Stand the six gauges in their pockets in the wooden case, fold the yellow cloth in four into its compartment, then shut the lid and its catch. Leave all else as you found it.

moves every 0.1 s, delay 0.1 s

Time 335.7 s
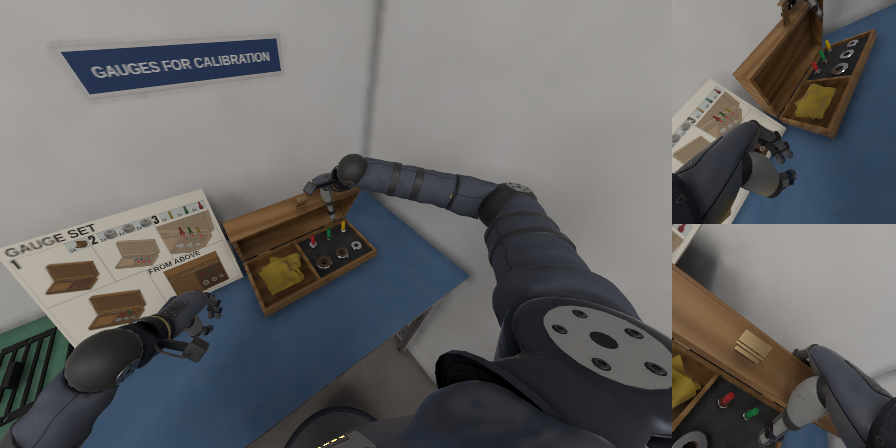C544 R491619382493599512446486583096t515488623i521601625m504606625r488605622l472605602e585576330 L428635302500600510497510401014t515468624i524439625m506439625r490460566l479461560e390617206

R516525475509500506500i500502499m500501500r500502499
R515525476513500508500l501498501
R513524478514500509500i500503499l500499501
R512526480514500510500
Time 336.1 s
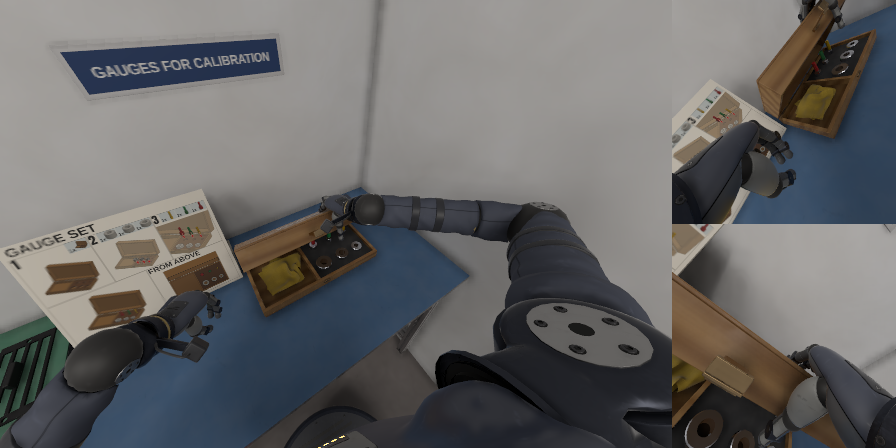C544 R497629374482594529449466579096t515486622i521603625m504606625r488607621l472604602e596582322 L428635302500599510497510401014t515468624i524439625m506439625r490460566l479461560e390617207

R511527482515500510500t501502501i500503499e518516478
R510527484515500509500
R509527486513499508500t501503501m500499501
R507525488511499507500t500504501
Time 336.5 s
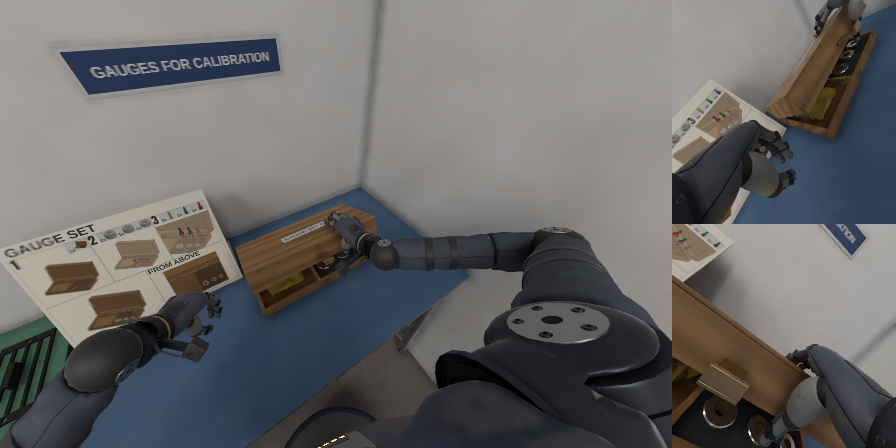C544 R501638367471584546455446571096t515486622i521606624m504607625r488607621l472605602e602588315 L428635302500599510497510401014t515468624i524439625m506439625r490460566l479461560e390617207

R505521490509500506500
R505514492506500504500t500505502
R505506492503500502500
R507501491
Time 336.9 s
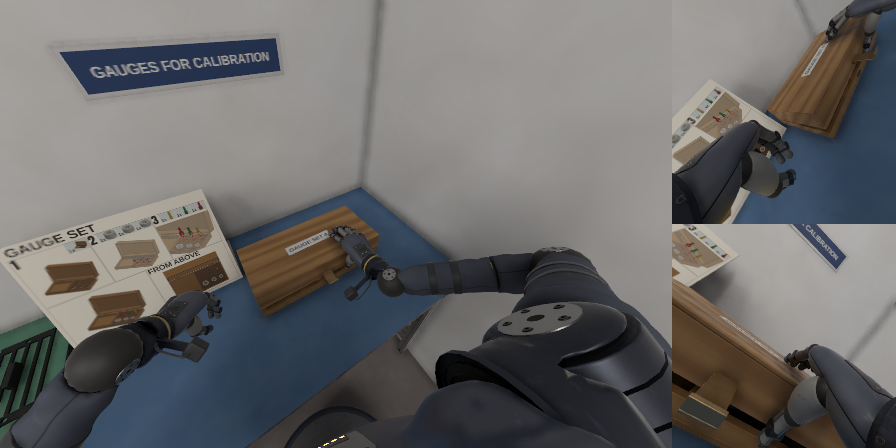C544 R503646362464576555459435564096t515489623i521605624m504606626r488607621l472605602e604594308 L428635302500599510497510401014t515468624i524439625m506439625r490460566l479461560e390617207

R507500490
R505500492t499500500
R502500496t500498500
R501500499501500500500
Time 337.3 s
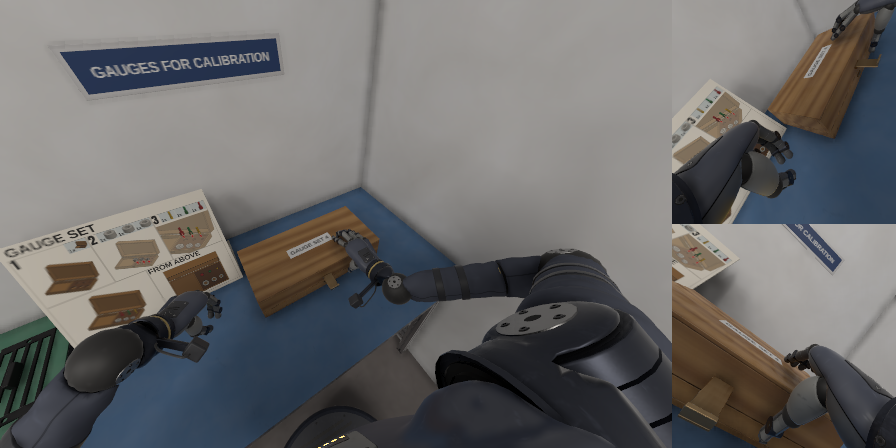C544 R505646359464575555459434563096t515490624i521605624m504606626r488607621l472605602e606593306 L428635302500599510497510401014t515468624i524439625m506439625r490460566l479461560e390617207

hold
Rt500499500
hold
hold
